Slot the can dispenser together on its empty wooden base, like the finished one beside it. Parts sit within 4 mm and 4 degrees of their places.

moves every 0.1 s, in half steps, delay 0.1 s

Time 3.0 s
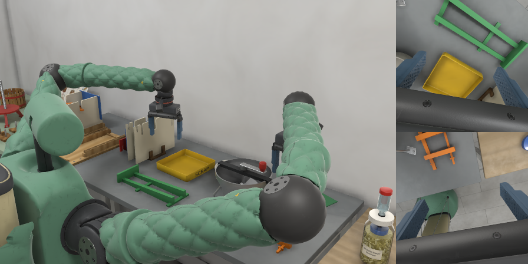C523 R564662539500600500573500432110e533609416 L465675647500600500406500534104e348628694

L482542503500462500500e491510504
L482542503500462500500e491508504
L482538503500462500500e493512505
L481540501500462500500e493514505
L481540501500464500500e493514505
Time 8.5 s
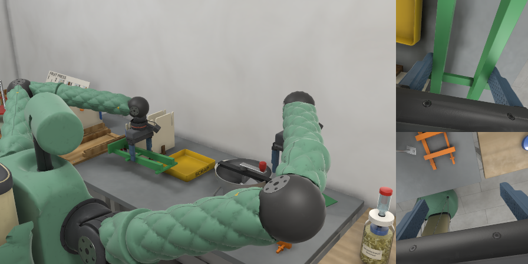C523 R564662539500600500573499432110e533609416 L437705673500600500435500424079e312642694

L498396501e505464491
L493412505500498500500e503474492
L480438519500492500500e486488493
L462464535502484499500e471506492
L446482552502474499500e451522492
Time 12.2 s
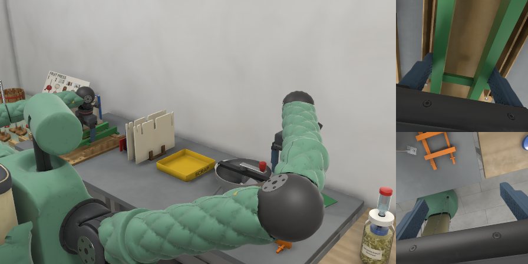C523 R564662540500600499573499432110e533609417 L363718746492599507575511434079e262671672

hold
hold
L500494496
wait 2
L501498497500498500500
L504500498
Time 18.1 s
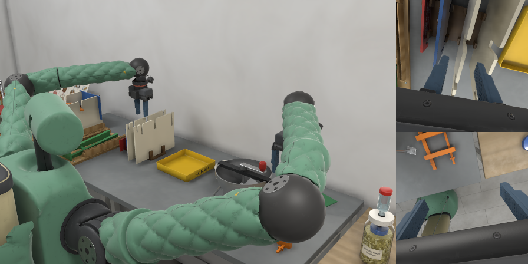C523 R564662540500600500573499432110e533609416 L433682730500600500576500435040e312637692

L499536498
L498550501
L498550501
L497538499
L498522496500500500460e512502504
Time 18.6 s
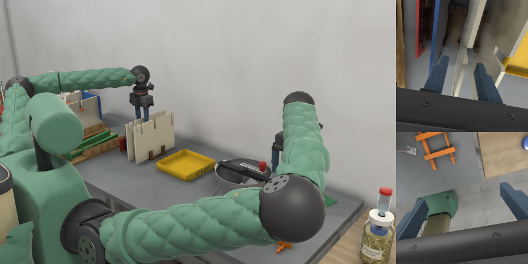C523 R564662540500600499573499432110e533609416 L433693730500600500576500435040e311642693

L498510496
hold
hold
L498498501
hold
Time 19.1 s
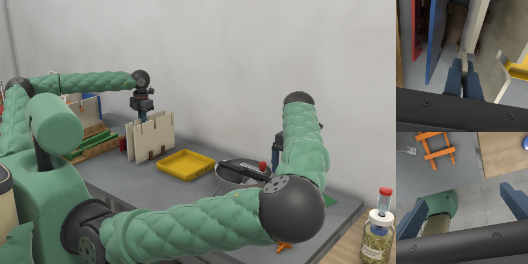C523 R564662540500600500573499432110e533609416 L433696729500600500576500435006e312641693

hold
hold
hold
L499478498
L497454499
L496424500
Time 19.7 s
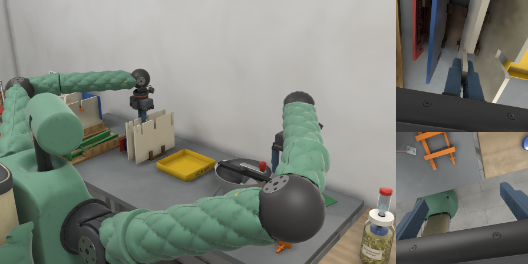C523 R564662540500600499573499432110e533609416 L433693730500600500576500435006e312641693

L491402499e510468494
L482394503e508468493
L473394509e503470490
L468406511e501474491
L466412512e499476492
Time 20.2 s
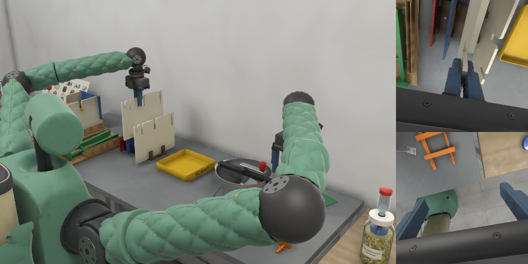C523 R564662539500600500573499432110e533609416 L429668731500600500576500435006e311634691

L457438515502500499500
L441466524
L423494529
L412512534502500499500
L407524536e443536488
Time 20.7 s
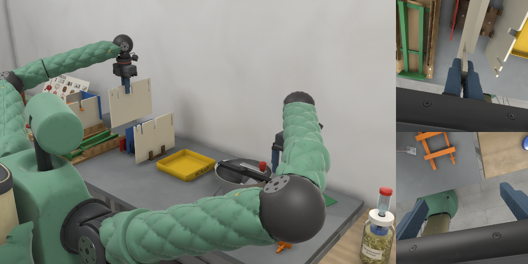C523 R564662540500600500573500432110e533609416 L411659739500600501576500435006e299636687

L408528535501500497500e445536486
L408526535e446540485
L407526536502500499500e449544486
L410528534502500499500e453538485
L408530535
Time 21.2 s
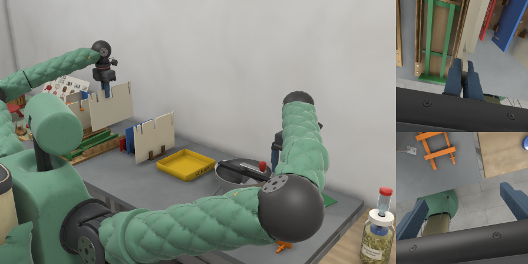C523 R564661540500600500573499432110e533609416 L388667748502600502576500435006e285646683

L410528532502500499500
L408526533
L410526532502500499500
L414526533
L433528525
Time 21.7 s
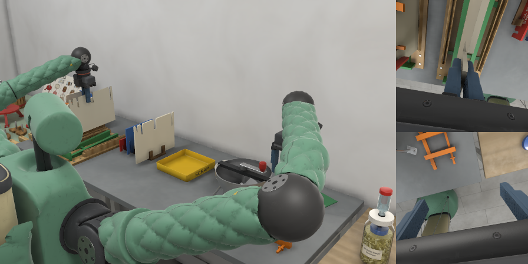C523 R564662540500600499573499432110e533609417 L363676758503600503576500435006e272658678

L455528516502500499500
L476524505
L493518499
hold
L501498497
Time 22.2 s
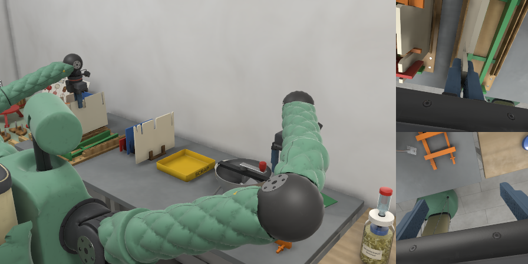C523 R564662540500600499573499432110e533609417 L354684761503600503576500434006e266664674

hold
hold
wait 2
L502494495
L504492494
hold
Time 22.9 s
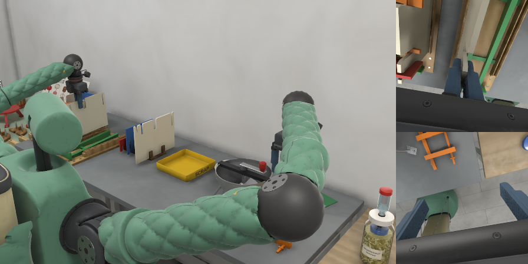C523 R564662540500600499573499432110e533609417 L355684761503600503576500435006e266664674

hold
hold
L499498498
L502500499502500499500
L502506499
L501510497
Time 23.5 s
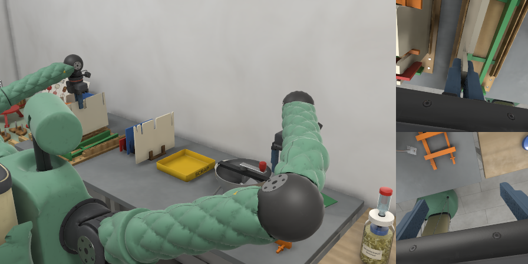C523 R564662540500600499573499432110e533609417 L355685761503600504576500434006e266664674

L499514498
L498514496
L498510494
L497506493
L498508494500500500500
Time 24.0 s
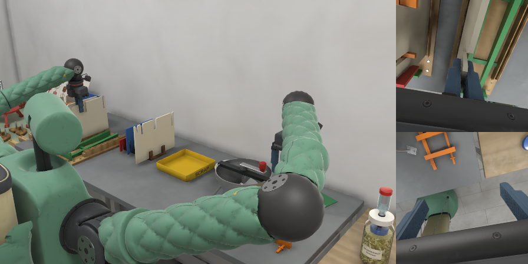C523 R564662540500600499573499432110e533609417 L355689761503600504576500435006e265665674

L501510497498500501500
L505512502497500503500
L508512503495500504500e520480513
L505508502497500503500
L503500501
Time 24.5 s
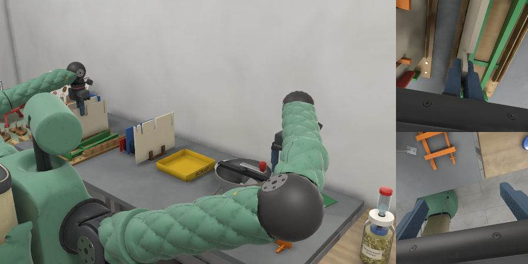C523 R564662540500600499573499432110e533609417 L356694762500600501576500434006e267664675

L501498497500500500500
hold
hold
hold
L501494497500500500520
hold
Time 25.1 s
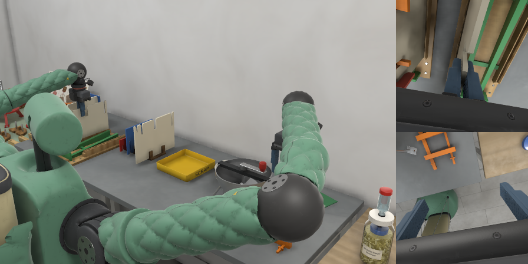C523 R564662540500600499573499432110e533609417 L356695762500600500576500434006e267664675

L499492498
hold
hold
hold
hold
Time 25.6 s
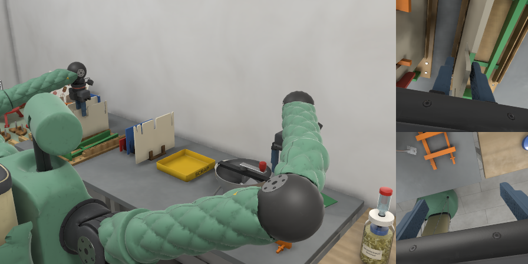C523 R564662540500600499573499432110e533609417 L356694762500600500576500434026e267664675

hold
L500496496
L500492496
L501474497
L501450497
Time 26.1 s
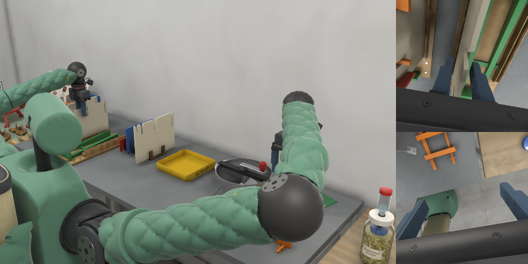C523 R564662540500600499573499432110e533609417 L356692762500600500576500434026e267663675

L502424495
L506408493500500500514
L526416485
L551438473e535458518
L573468462e538460519
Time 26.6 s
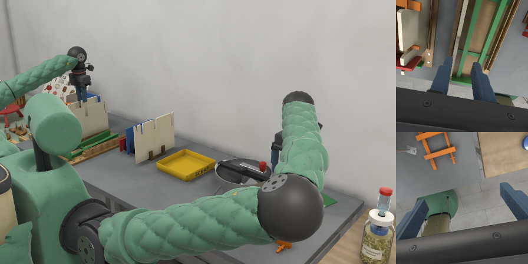C523 R564662540500600499573499432110e533609417 L360674760501600500575500434039e271658677

L590488455e541466520
L597502452e546470522
L596504450e548472524
L596506450e550470523
L596506450
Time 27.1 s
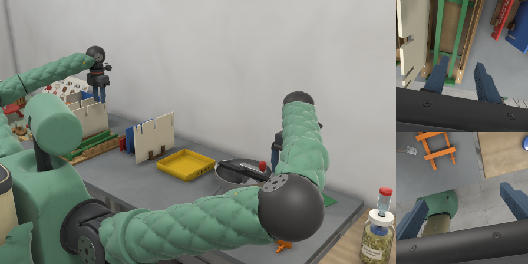C523 R564662540500600499573499432110e533609417 L385673748500600500576500434040e280650682

L596504450
L598504449
L595504453e567466522
L597504452e571462521
L595504453e573466520
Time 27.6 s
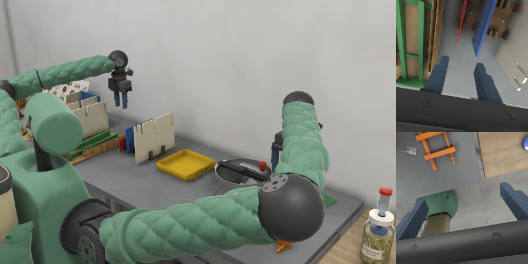C523 R564662540500600499573499432110e533609417 L411676736500600500575500434040e295642687

L598506449
L594504451
L591504454
L577510462e572480514
L557516470e558488511
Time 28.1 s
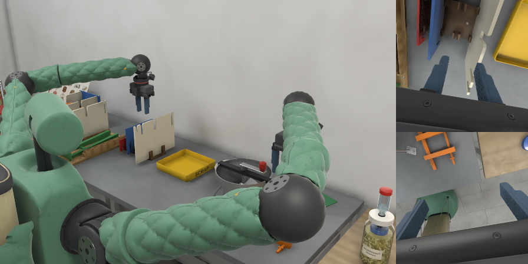C523 R564662540500600499573499432110e533609416 L439678723500600500576500434040e316634692

L531518481e538498508
L509518494e519504505
L497510499
L496502500
hold
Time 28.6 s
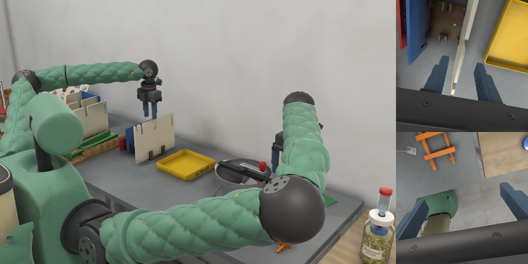C523 R564662540500600500573499432110e533609416 L443682721500600500576500434040e320633693

hold
hold
hold
L496498500
L494498502
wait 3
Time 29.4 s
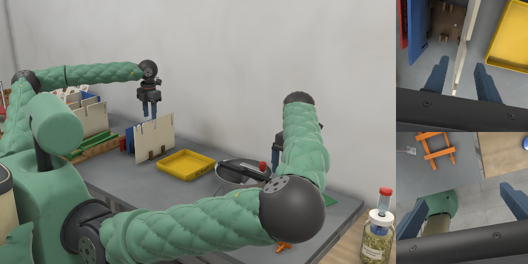C523 R564662540500600500573499432110e533609416 L443682721500600500576500434040e319634693

L497516499
L497536499
L497548499
L498550501
L496538502
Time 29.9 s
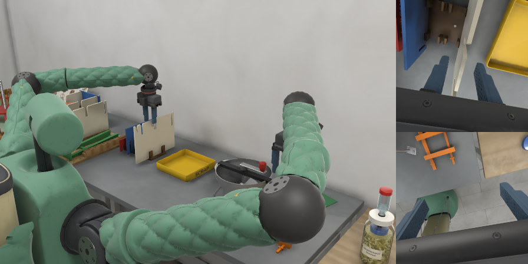C523 R564662539500600500573499432110e533609416 L443689721500600500575500434040e319636694

L497522499500500500460
L497510497
hold
hold
L500498500
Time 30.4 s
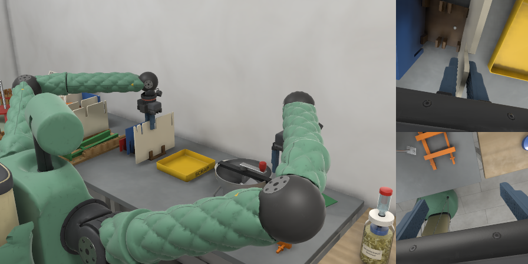C523 R564662540500600500573499432110e533609416 L443696721500600500576500434006e319639695

hold
hold
hold
hold
L497474499e513486499
L496448500e512480497
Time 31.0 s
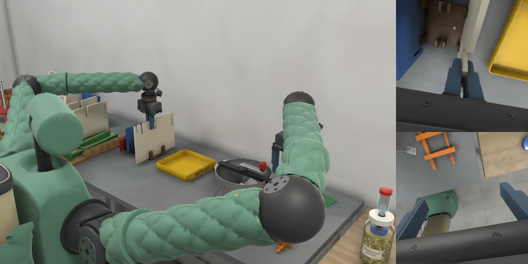C523 R564662540500600500573499432110e533609416 L443696721500600500576500434006e319639695

L491418499e510472494
L482402503e503470490
L455396512e484474487
L433410516502500499500
L420418522
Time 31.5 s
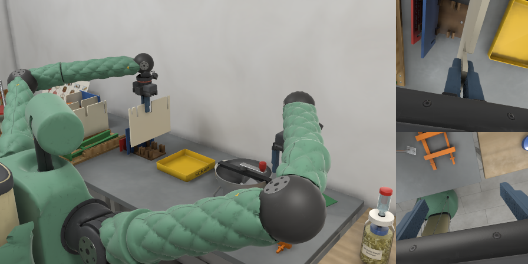C523 R564662539500600500573500432110e533609416 L437673723500600500576500434006e316632692

L418422522502500499500
L418438522
L415460524502500499500e451510485
L411494525503500497500e442524485
L407520525
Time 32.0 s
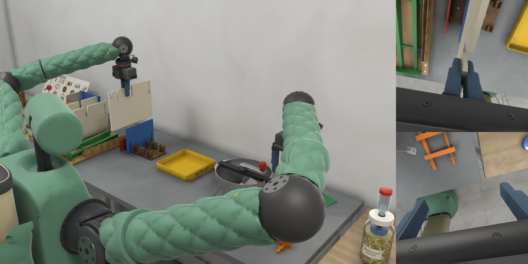C523 R564662540500600500573500432110e533609416 L412659730501600502576500435006e296636686

L408544524
L413556525502500499500
L413562525
L418558521502500499500
L429554516
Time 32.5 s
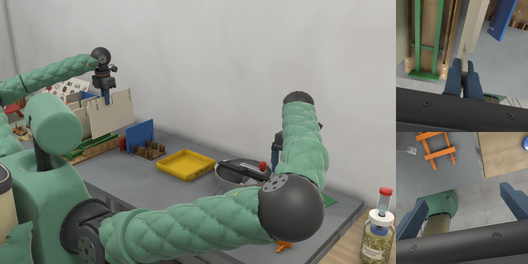C523 R564662540500600499573499432110e533609416 L390673736502600503576500434006e281649682

L448546510
L472534505
L491522499
L501510497e503494501
hold
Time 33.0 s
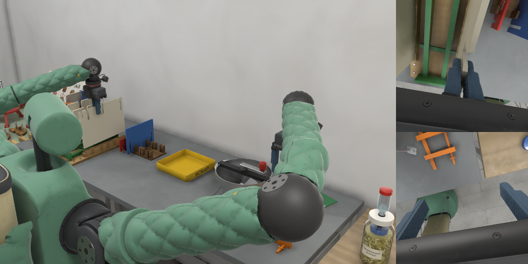C523 R564662540500600499573499432110e533609417 L380684739502600503576500434006e272659678

hold
hold
L498494496501500497500
hold
L499502498
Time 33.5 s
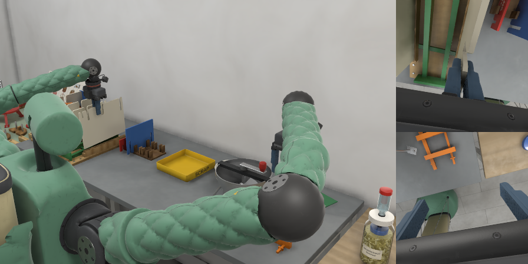C523 R564662540500600499573499432110e533609417 L380684739503600503576500435006e271659677

L501512497
L501518497
L501516497
L498512496
L497508493502500499500
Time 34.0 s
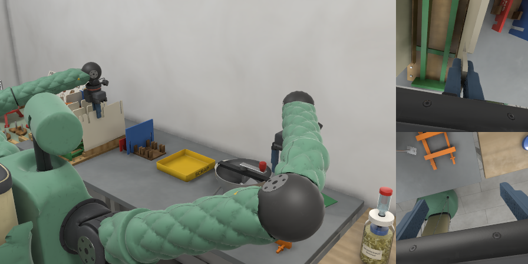C523 R564662540500600499573499432110e533609417 L380689739503600503576500435006e271660677

L497506493
L498508496500500500500
L503512501497500503500
L506514504495500504500
L506512504495500504500
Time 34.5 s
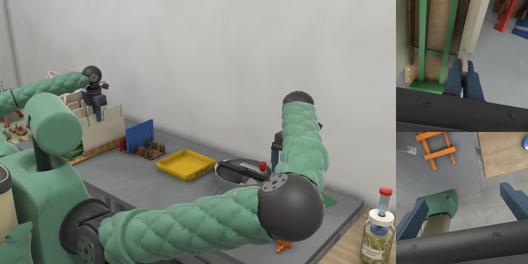C523 R564662540500600499573499432110e533609417 L380693739502600502575500434006e270661677

L503506501
L502498499
hold
L499498498502500499500
hold
hold
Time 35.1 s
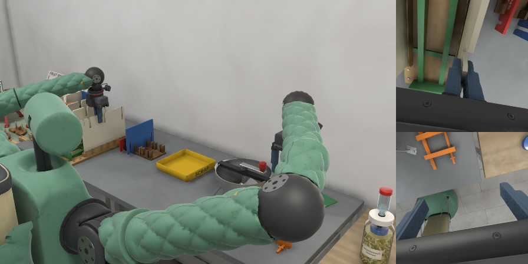C523 R564662540500600499573499432110e533609417 L381695740501600500576499434006e272660678

L499498498502500499520
L499496498
hold
hold
hold
hold
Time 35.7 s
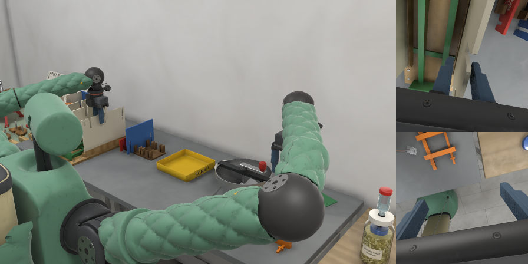C523 R564662540500600499573499432110e533609417 L381695740501600500576500434026e272660678

hold
L501496497
L503496497
L502496495
hold
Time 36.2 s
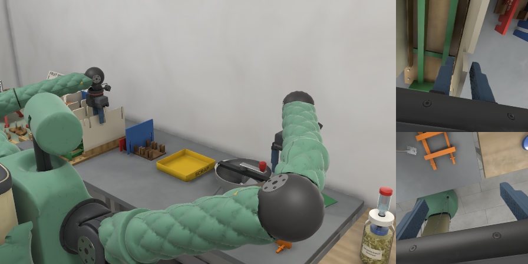C523 R564662540500600499573499432110e533609417 L382695740501600501576500434026e272660678

hold
hold
L499476498
L501452497
L501426497e521468509
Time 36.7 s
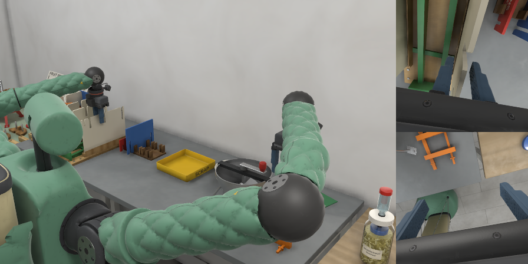C523 R564662540500600499573499432110e533609417 L381693740501600501576500434026e272660678

L506410498
L523414499
L543438504500500500514
L566470508
L578500511e570456530
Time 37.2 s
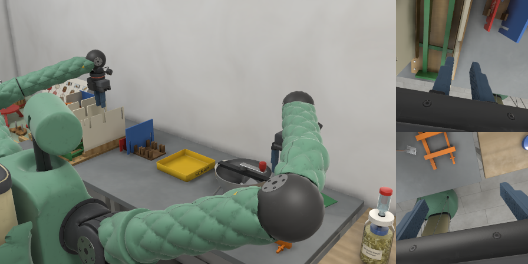C523 R564662540500600499573499432110e533609417 L386674740501600501575499434026e279651681

L587524512e577460531
L590536513500500500500
L589542511
L589542511
L589542511
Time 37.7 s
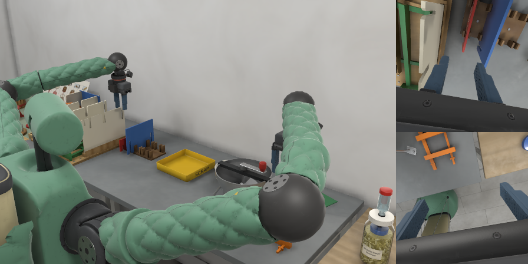C523 R564662540500600499573499432110e533609417 L410681744500600500576500434040e297643689

L587540512500500500500e590484526
L574536511
L557532507
L529526503
L508520499
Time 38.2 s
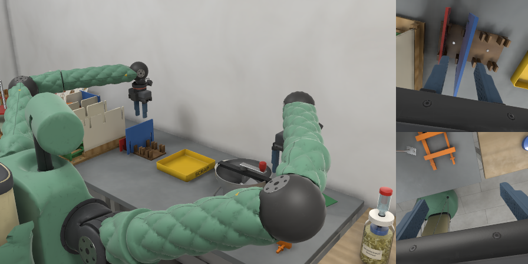C523 R564662540500600499573499432110e533609416 L431692748500600499576500435040e316640694

L497508499
hold
hold
hold
hold
hold
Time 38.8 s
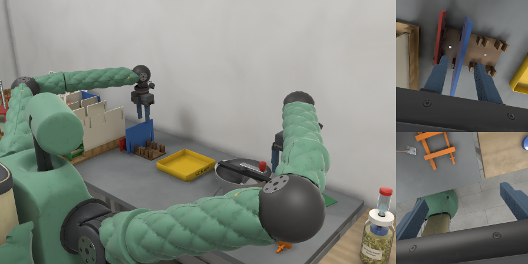C523 R564662540500600500573499432110e533609416 L432695748500600500576500434040e317641695

L496498500
hold
hold
hold
L499516498
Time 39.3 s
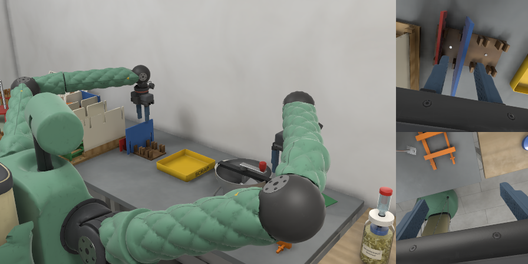C523 R564662540500600500573499432110e533609416 L432695748500600500576500434040e317641695

L497534499501500502500
L497548499
L497550499
L497538499e510510504
L499520498502500499460
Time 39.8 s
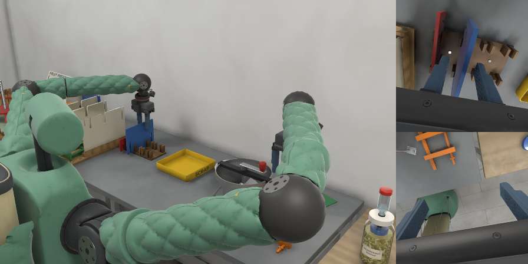C523 R564662540500600499573499432110e533609416 L432706748499600500576501435040e317645696

L499506498
hold
hold
L497498499
hold
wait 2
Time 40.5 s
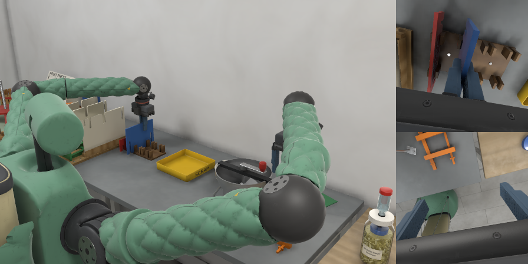C523 R564662540500600500573499432110e533609416 L432708748500600500576500434005e316645696

hold
L497476499
L498450501
L494420502500502500500
L489402505501506502500e513468495
L477392512501518502500e510462492
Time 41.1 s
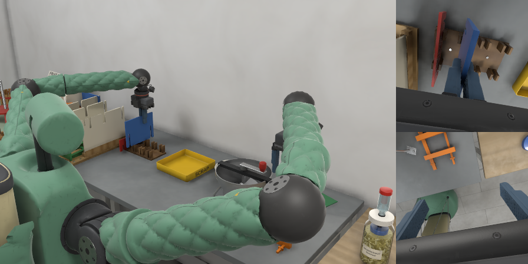C523 R564662540500600499573499432110e533609416 L431697749500600500575500434006e316643695

L470392517500530500500
L466400518500534500500
L468408517500536500500
L469412519500536500500
L471418518500536500500
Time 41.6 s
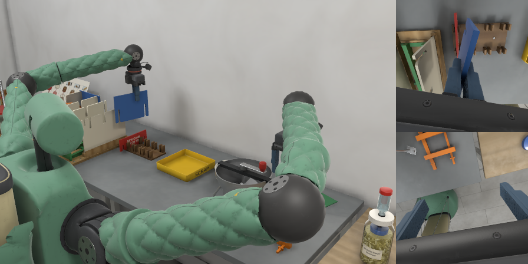C523 R564662540500600499573499432110e533609416 L423667754500600500550500413005e314635692

L473440513501536502500e512482497
L473456513501536502500e510486498
L476470514500534500500e506496500
L476480514500534500500e507500501
L474486515500534500500
